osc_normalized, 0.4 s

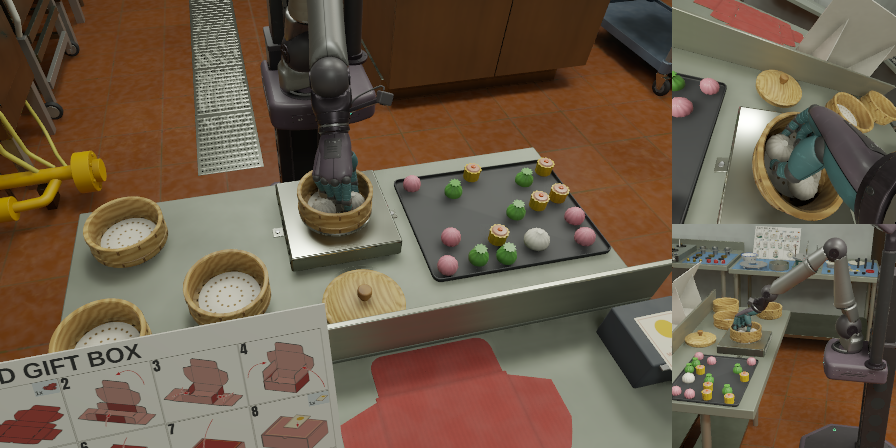R 547 11 75, 9 22 -97, 93 -38 0, 26, tips 15 18 124, 14 74 125, 6 44 68, -10 41 60, -22 40 54. Base. Camera 1258 -171 775, -68 14 -72, 21 98 0

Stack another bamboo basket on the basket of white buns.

[-0.002, 0.000, -0.008, 0.000, 0.000, 0.000, 0.52, 0.000, -0.023, 0.004, 0.000, 0.025, 0.004, 0.000, 0.000, 0.000, 0.000, 0.000, 0.000, 0.000, 0.000, 0.000, 0.000, 0.000, 0.000]
